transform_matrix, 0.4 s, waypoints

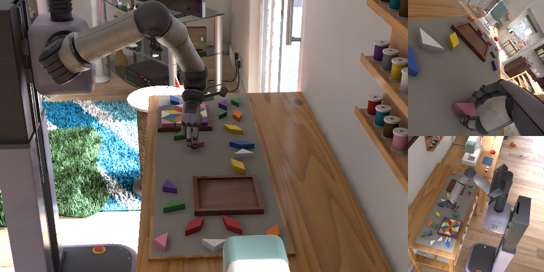R 418 -142 28, 0 0 -100, -23 -97 0, 21, tips 13 21 104, 20 55 105, 5 55 105, -8 34 55. Base. Camera 377 -1762 839, 4 90 -44, 100 -5 -1
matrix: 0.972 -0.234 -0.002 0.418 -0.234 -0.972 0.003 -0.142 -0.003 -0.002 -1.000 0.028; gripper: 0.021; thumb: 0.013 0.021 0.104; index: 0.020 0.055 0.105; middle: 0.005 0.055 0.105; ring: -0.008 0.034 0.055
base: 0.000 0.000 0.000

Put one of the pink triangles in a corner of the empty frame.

matrix: 0.972 -0.234 -0.002 0.418 -0.234 -0.972 0.003 -0.141 -0.003 -0.002 -1.000 0.039; gripper: 0.005; thumb: 0.014 0.028 0.103; index: 0.020 0.052 0.105; middle: 0.005 0.051 0.104; ring: -0.008 0.034 0.052
